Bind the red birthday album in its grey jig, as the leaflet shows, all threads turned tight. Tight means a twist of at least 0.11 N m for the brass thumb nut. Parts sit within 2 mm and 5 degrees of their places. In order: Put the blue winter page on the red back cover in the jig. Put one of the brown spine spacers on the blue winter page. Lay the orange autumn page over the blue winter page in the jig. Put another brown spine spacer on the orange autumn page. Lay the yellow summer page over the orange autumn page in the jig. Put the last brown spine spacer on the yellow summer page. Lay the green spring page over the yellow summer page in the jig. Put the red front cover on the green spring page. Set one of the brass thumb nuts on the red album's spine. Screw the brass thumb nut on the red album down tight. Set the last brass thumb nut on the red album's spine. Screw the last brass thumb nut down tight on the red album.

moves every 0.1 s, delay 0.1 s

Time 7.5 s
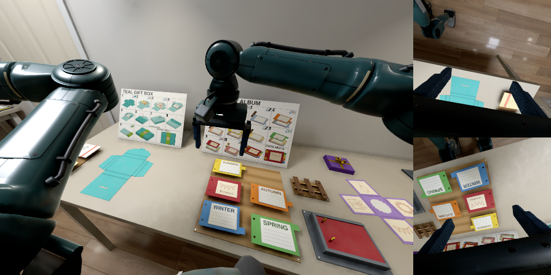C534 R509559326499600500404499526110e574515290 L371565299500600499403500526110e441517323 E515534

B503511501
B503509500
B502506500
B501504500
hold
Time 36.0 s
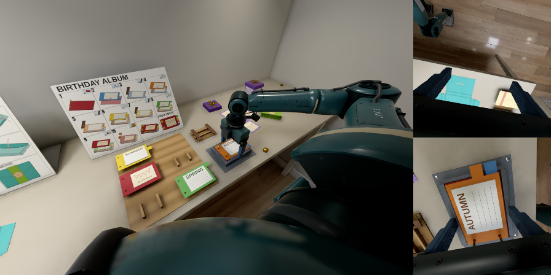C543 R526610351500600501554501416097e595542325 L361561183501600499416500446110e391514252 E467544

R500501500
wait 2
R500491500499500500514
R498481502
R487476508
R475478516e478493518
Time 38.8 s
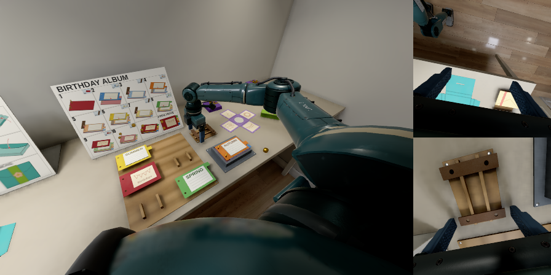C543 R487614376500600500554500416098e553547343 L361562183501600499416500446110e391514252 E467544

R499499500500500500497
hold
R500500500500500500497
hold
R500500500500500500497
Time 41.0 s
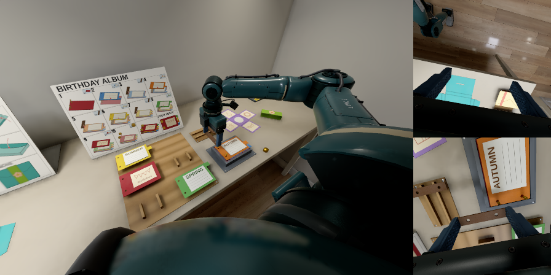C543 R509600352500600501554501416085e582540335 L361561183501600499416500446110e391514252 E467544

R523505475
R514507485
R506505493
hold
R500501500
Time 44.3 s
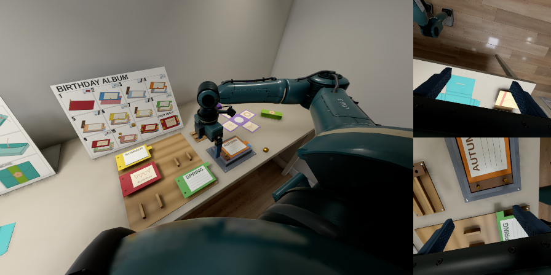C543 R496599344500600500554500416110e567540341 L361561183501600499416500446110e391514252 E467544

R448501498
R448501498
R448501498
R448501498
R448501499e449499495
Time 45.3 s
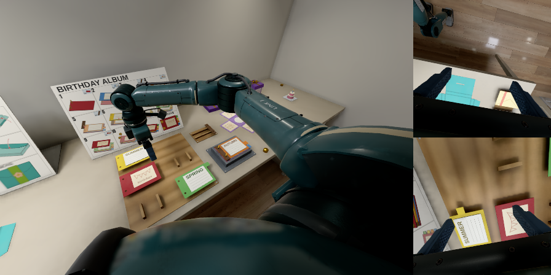C543 R438601342501600500553499415110e509543335 L361562183501600499416500446110e391514252 E467544

R465500500
R477500500
R489500501
R496500501
hold
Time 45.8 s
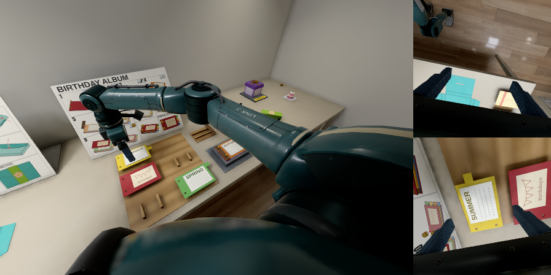C543 R424601341500600500553500415110e497543327 L361562183501600499416500446110e391514252 E467544

hold
R499508500500500500497
R498515499500499500496
R498519498500499500497
R498520499
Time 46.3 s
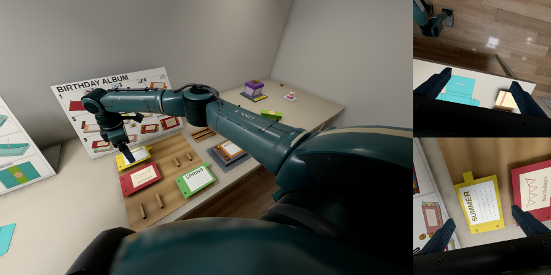C543 R423606341500600500554500416104e496546326 L361562183501600499416500446110e391514252 E467544

R498518500500500500497
R499514499
R500508499500500500497
hold
hold
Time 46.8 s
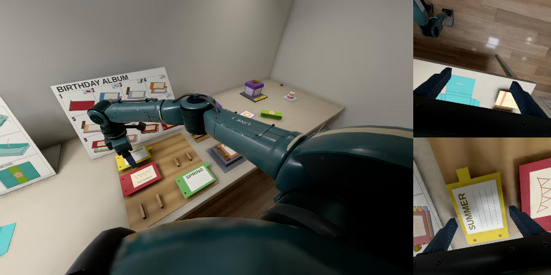C543 R423612341500600500554500416098e495550325 L361562183501600499416500446110e391514252 E467544

R500500500500500500497
hold
R500500500500500500497
hold
R500499500500500500497
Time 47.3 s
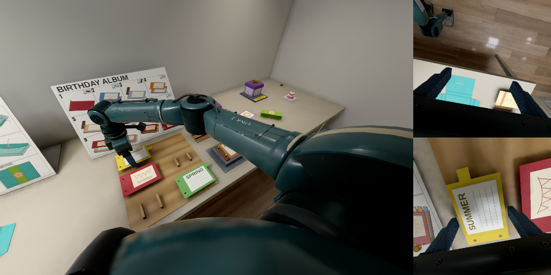C543 R423613341500600500554500416092e495550325 L361562183501600499416500446110e391514252 E467544

hold
R500500500500500500497
hold
R500500500500500500497
hold
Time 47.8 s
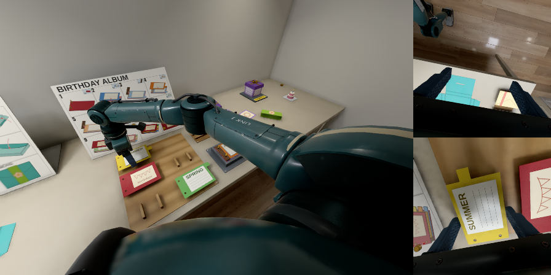C543 R423612341500600500554500416085e495549325 L361562183501600499416500446110e391514252 E467544

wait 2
R500490500e501492502
R503480501e505487506
R515474502e519485516
R529475503e534487525
R543484505e544491529
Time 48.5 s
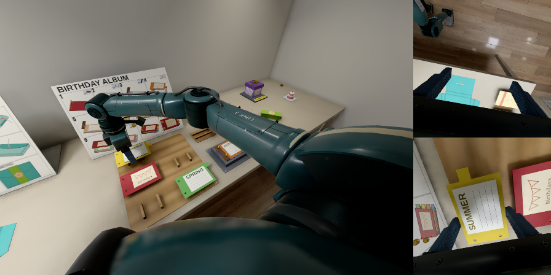C543 R429603342500600500554500416085e503544332 L361562183501600499416500446110e391514252 E467544

R550495505e551496527
R553500506e555497523
R554501506
R554500505
R554499505
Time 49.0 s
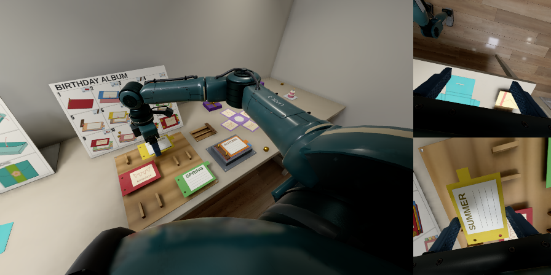C543 R455599344500600501554501416085e532540343 L361560183501600499416500446110e391513251 E467544

R553501505
R553501506
R553501506e552497496
R553500506499500500500
R553500506
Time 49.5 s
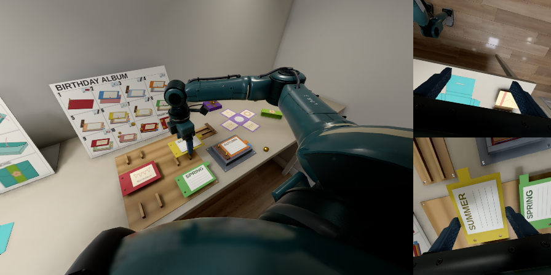C543 R487601347499600501554501416085e562542342 L361562183501600500416500446110e391514252 E467544

R553502505499500499500
R553500505
R552499505
R550499506
R546501505
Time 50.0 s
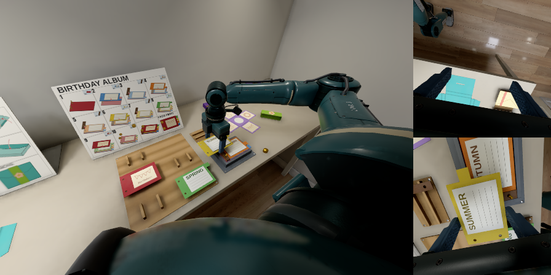C543 R513601350500600500554501416085e588541331 L361562183501600499416500446110e391514252 E467544

R534504503
R520507502
R509505502
R503502501
hold
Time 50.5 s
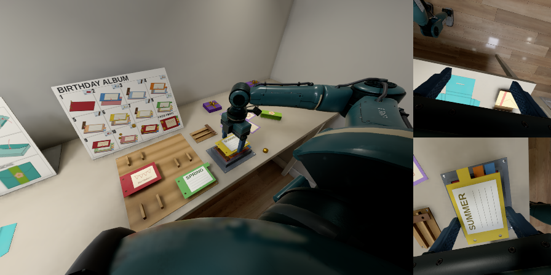C543 R526603351500600500554500416085e596541325 L361562183501600499416500446110e391514252 E467544

hold
R499503499
R499507499
R499508499
R500508500
R500510500
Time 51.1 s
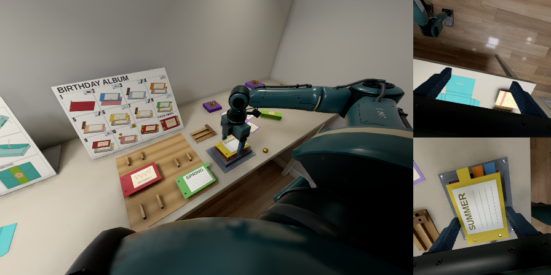C543 R526607351500600500554500416085e595542325 L361562183501600499416500446110e391514252 E467544

R500511500
R500507500
hold
hold
R500501499500500500512
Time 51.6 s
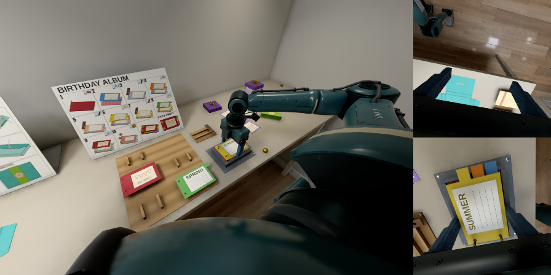C543 R526610351500600500554500416085e595542325 L361562183501600499416500446110e391514252 E467544

hold
hold
hold
hold
hold
R500491501500500500513
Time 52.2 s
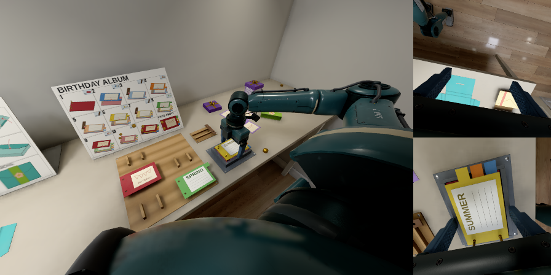C543 R526610351500600500554500416097e595542325 L361562183501600499416500446110e391514252 E467544

R499482503
R493478512
R486480523
R480489533e476496519
R477498540
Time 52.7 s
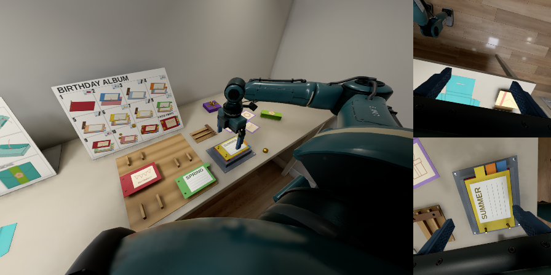C543 R521600360500600500554500416110e589540330 L361562183501600499416500446110e391514252 E467544

R476501543
R476501542
R477501540
R479502537501501500500
R484502528
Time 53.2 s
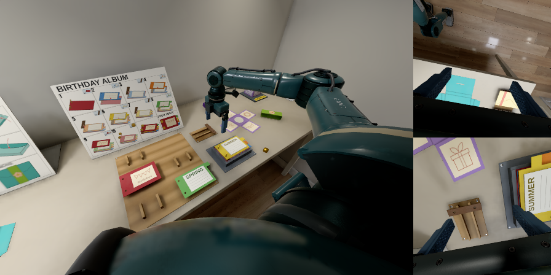C543 R508600382500600499553499415110e569541340 L361561183501600499416500446110e391514252 E467544

R490501519
R495501510
hold
hold
hold
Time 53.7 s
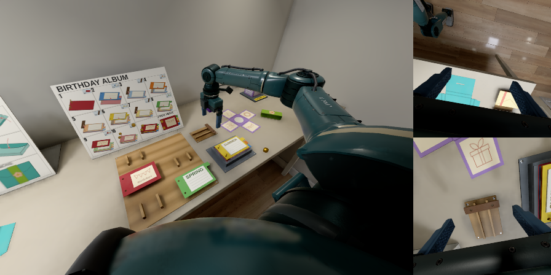C543 R505600387500600500553500415110e564542341 L361561183501600499416500446110e391514252 E467544

R500508500500500500497
R499517500500499500496e497502501
R499522500
R498522501500499500497
R499520500
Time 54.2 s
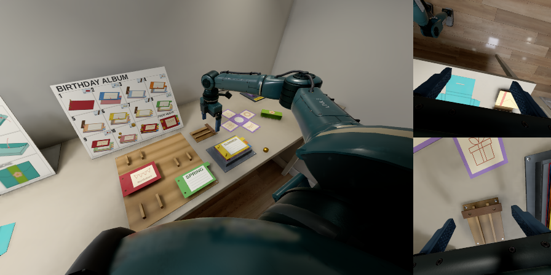C543 R505609388500600500554500416103e563544342 L361561183501600499416500446110e391514252 E467544

R500515500500500500497
R500508500
hold
hold
R500500500500500500497
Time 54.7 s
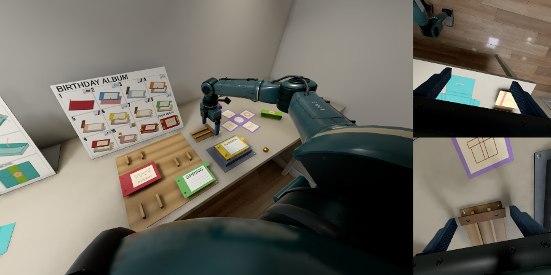C543 R505613388500600500554500416100e562546342 L361561183501600499416500446110e391514252 E467544

R500500500500500500496
R500500500500500500497
hold
R500500500500500500497
hold
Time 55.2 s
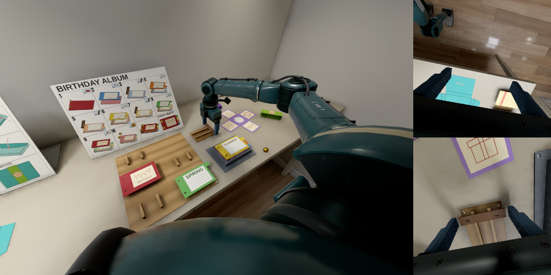C543 R505613388500600500554500416091e562546342 L361561183501600499416500446110e391514252 E467544

R500500500500500500497
hold
R500500500500500500497
hold
R500500500500500500497
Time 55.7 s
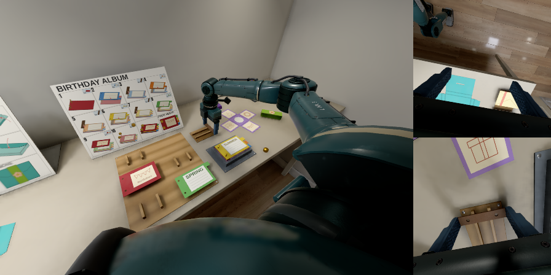C543 R505613388500600500554500416085e562546342 L361561183501600499416500446110e391514252 E467544

hold
hold
R500500500500500500496
R500500500500500500508
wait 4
R500490500
R501479498
R503471487
R507470475
R511480462
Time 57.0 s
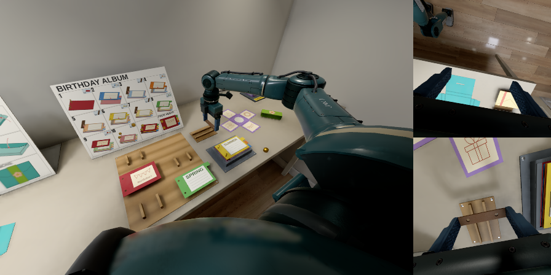C543 R506602382500600501554500416085e568541340 L361561183501600499416500446110e391514252 E467544

R513493452
R514499448e531496487
R514500448
R513501450
R512502454
